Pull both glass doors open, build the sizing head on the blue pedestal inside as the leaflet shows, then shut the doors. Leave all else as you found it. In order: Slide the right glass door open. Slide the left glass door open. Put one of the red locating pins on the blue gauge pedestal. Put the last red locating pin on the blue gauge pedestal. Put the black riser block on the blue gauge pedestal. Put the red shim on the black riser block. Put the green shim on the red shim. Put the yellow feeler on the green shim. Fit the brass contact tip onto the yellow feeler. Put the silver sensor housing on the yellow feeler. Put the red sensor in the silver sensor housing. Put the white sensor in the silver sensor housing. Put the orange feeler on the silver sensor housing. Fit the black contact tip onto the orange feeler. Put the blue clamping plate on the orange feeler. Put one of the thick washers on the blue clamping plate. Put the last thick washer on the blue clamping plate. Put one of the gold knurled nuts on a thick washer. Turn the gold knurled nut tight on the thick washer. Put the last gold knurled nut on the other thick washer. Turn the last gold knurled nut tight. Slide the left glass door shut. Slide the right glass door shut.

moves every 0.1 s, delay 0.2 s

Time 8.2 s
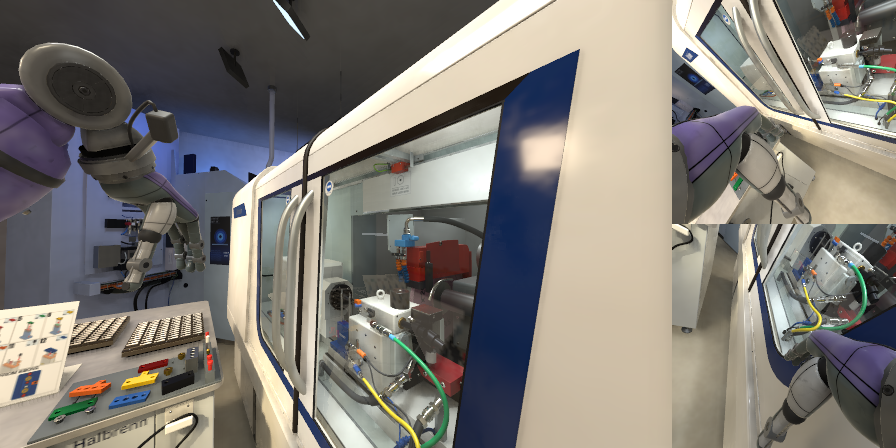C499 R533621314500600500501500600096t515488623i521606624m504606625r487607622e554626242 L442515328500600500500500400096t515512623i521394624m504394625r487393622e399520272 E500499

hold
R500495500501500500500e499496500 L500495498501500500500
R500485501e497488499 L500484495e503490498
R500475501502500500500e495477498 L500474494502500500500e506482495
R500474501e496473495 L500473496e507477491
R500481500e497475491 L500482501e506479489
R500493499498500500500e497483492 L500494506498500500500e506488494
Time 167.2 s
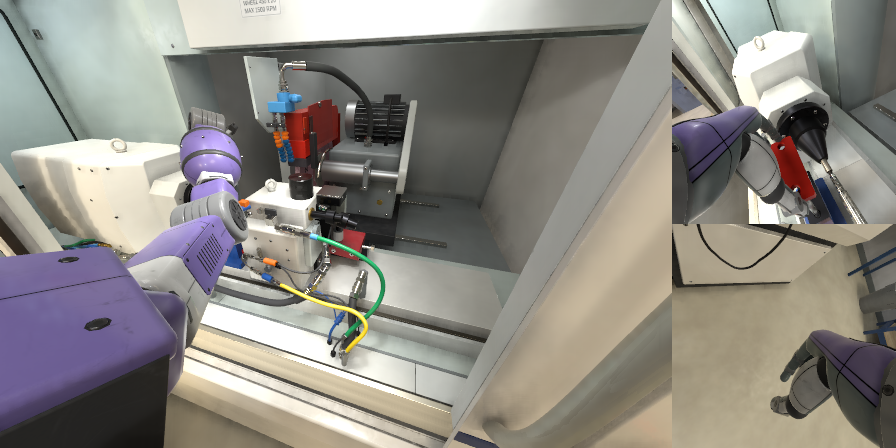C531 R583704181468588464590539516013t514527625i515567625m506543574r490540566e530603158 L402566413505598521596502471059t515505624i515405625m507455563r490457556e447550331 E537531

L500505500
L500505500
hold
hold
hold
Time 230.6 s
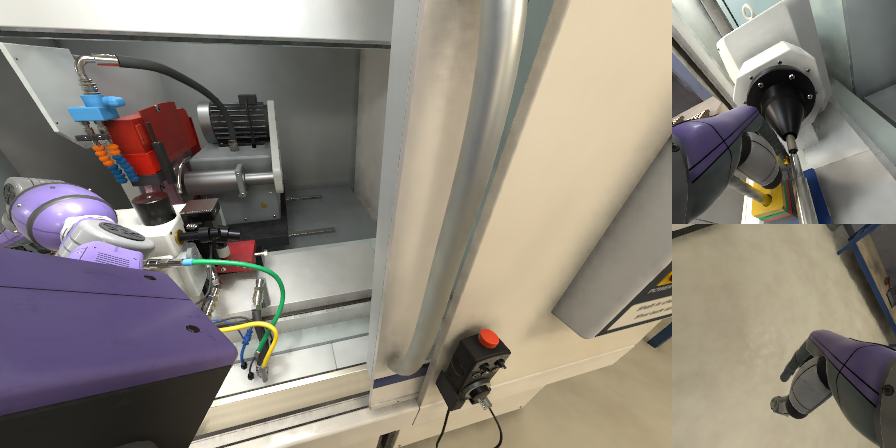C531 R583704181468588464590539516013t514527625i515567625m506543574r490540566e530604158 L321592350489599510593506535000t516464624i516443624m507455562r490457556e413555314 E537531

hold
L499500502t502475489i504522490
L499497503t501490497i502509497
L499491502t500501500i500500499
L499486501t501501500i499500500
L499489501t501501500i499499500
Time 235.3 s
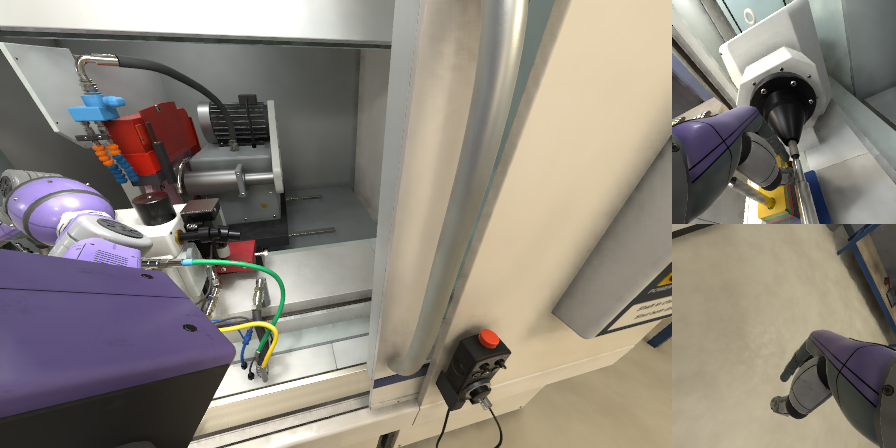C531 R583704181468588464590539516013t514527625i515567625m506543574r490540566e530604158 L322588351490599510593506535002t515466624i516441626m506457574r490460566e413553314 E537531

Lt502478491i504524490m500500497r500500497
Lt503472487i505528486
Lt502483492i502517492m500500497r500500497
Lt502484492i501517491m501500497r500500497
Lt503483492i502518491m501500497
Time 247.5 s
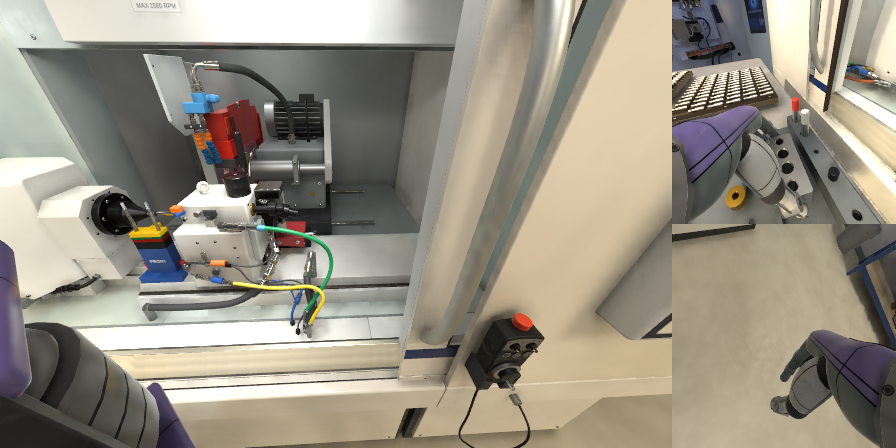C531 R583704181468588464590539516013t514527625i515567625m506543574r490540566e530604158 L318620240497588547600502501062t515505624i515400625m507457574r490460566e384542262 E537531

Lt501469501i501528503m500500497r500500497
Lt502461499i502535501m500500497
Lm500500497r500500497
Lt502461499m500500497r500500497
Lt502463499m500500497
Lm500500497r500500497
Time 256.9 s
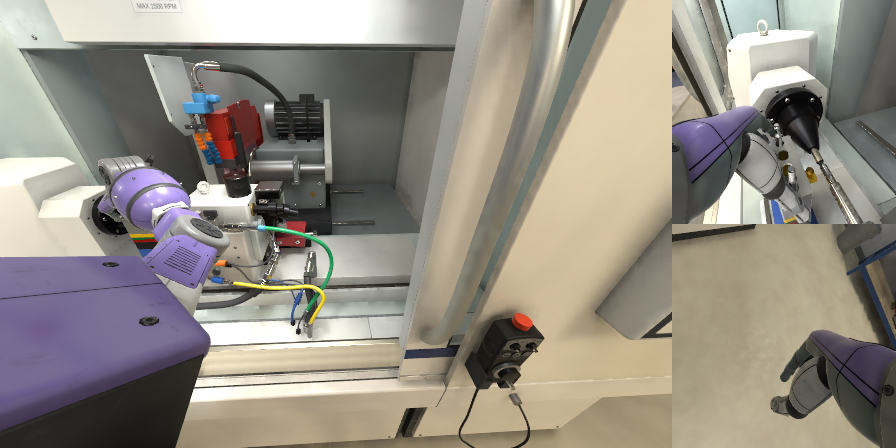C531 R583704181468588464590539516013t514527625i515567625m506543574r490540566e531604159 L355579392495589546600503506069t515510624i515396624m507457574r490460566e439559326 E537531

L501461479
L500464481
L500470485
L500477489
L500487495
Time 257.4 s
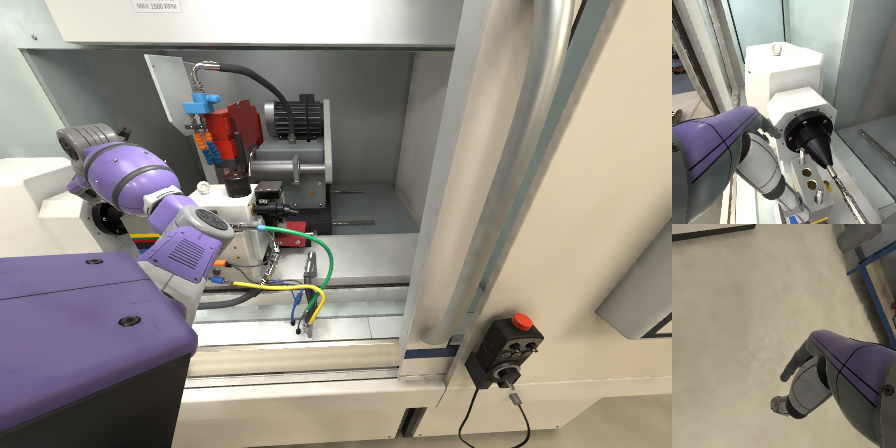C531 R583704181468588464590539516013t514527625i515567625m506543574r490540566e530604159 L355560382495588547600503506069t515510624i515396624m507457574r490460566e440554328 E537531

L500495498
hold
hold
hold
hold
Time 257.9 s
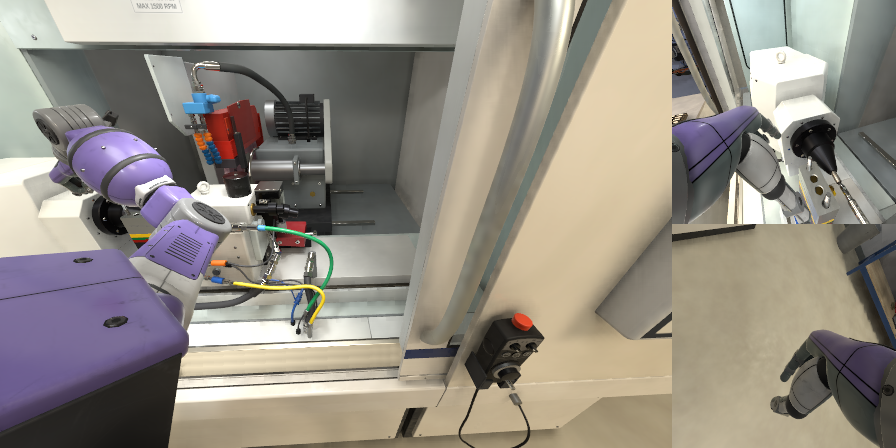C531 R583704181468588464590539516013t514527625i515567625m506543574r490540566e530604159 L355556380495588547600503506069t515510624i515396624m507457574r490460566e439553328 E537531

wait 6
B494499508
B484496523
B471492542
B460489557
B453487566
B451486569
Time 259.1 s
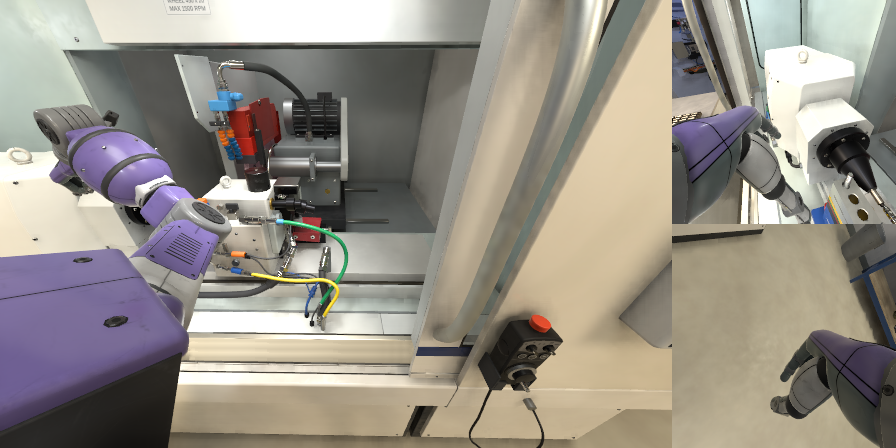C532 R583704180468588464590539516013t514527625i515567625m506543574r490540566e530604159 L355556380495589546600503506069t515510624i515396624m507457574r490460566e442553330 E537531

B453487566
B459489558
B468492545
B480495529
hold
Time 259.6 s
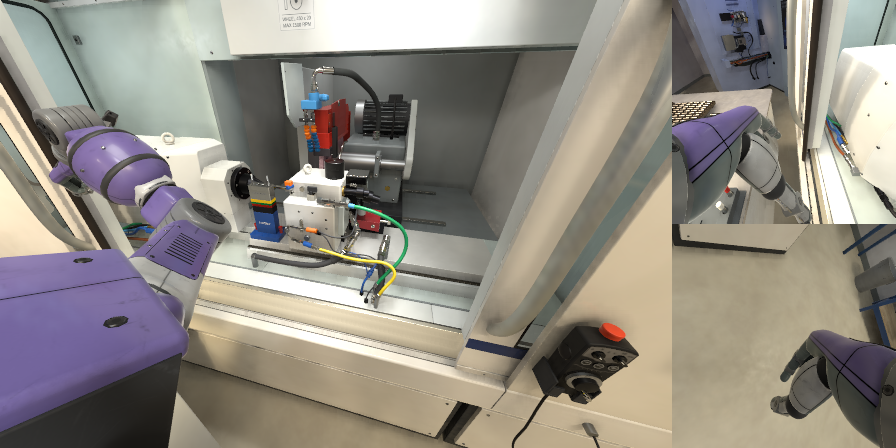C531 R584704182468588465591539516013t514527625i515567625m506543574r490540566e531604160 L355555380495588547600502506069t515510624i515396624m507457574r490460566e440553329 E537531

hold
hold
hold
hold
hold
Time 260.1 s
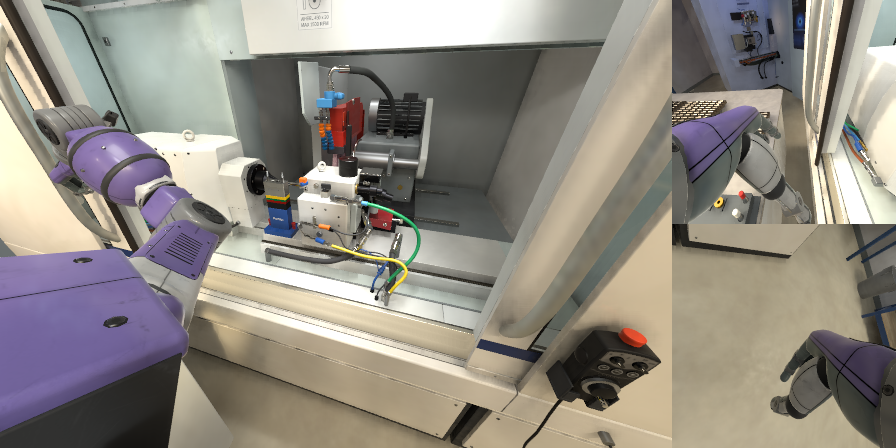C532 R583704181468588464590539516013t514527625i515567625m506543574r490540566e530604158 L355556380495588547600503506069t515510624i515396624m507457574r490460566e439553328 E537531

hold
hold
hold
hold
hold
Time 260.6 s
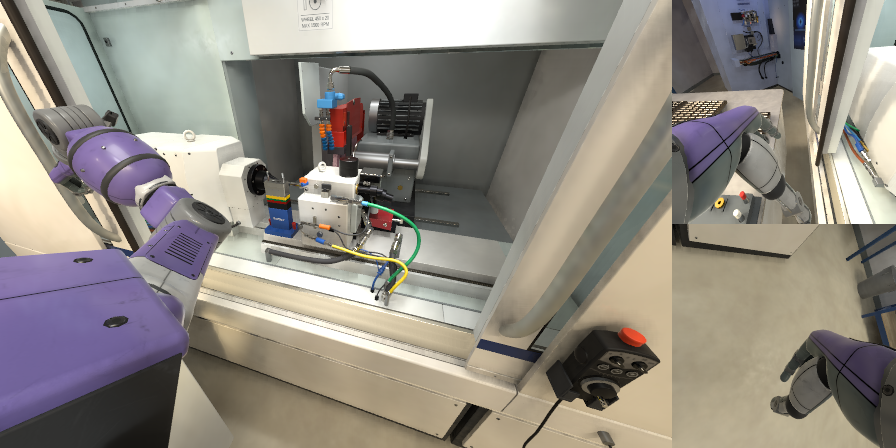C531 R583704181468588464590539516013t514527625i515567625m506543574r490540566e530604159 L355556380495588547600503506069t515510624i515396624m507457574r490460566e439553328 E537531

L494503487496498499500t500494501i500509502
L487506472491497498500t500488501i500514502
L480512460486495497500t500487501i500515501
L478518456484494497500t500489500i500511500
L479525459482493497500t500490499i500509499
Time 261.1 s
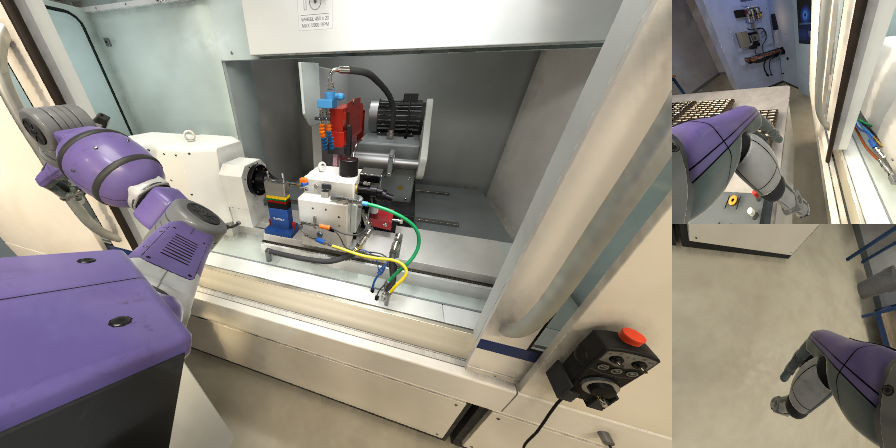C531 R583704181468588464590539516013t514527625i515567625m506543574r490540566e530604159 L351558370496593537600501509051t516500625i515409626m507457574r490460566e435553327 E537531

L483530466482494497500t500490500i500511500
L485538470485495497500t500489500i500512500
L485544470488496497500t500489500i500512500
L486545473491497498500t500491500i500511500
L488543476492497499500t500491500i500505500
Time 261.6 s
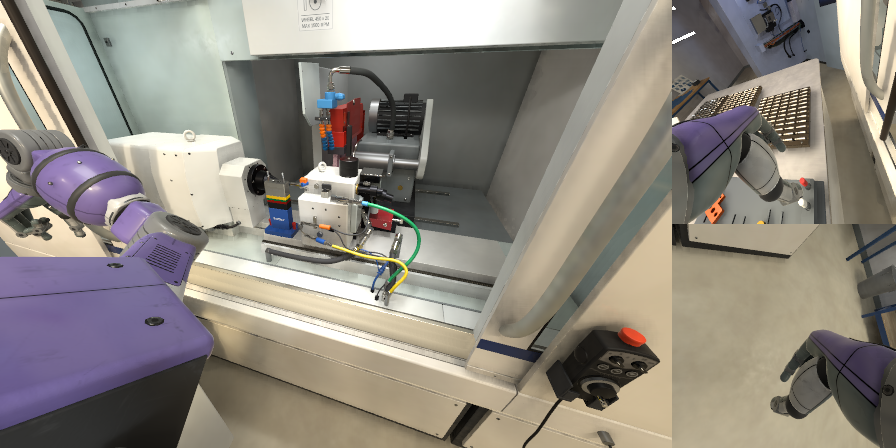C531 R583704181468588464590539516013t514527625i515567625m506543574r490540566e530604159 L342576351499599510598499519027t516484625i515427626m507457574r490460566e429559322 E537531

L491536481494498499500t500501500
L494527486495498500500t500492498i501510497m500500499r500500499
L497515492497499500500t500498500i500502500m500500501r500499500
L499505497t499496500r500499500
Lt500499500i500499501r500500501
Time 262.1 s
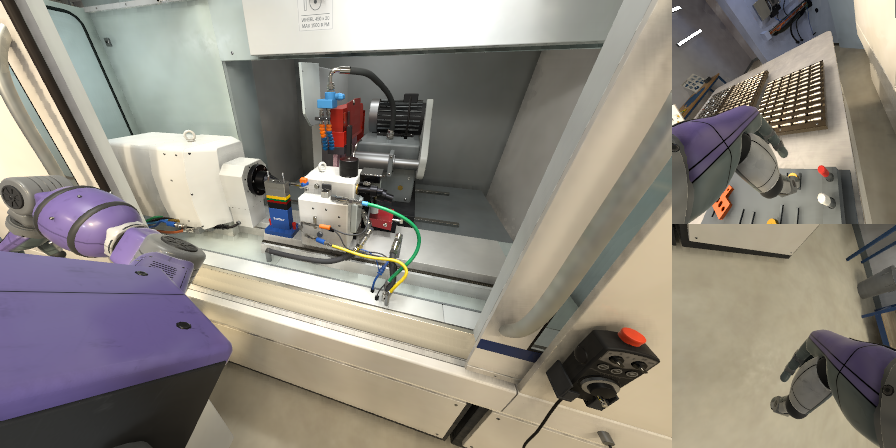C531 R583704181468588464590539516013t514527625i515567625m506543574r490540566e531604159 L338592341500600500597500523012t515475624i516437624m507457573r490460566e428565319 E537531

Lt500489497i501511497m500500498r500500498
L500502501t500498500i500501500m499500500r500501500
L498512508t500501501i499496501
L497523515
L497528517
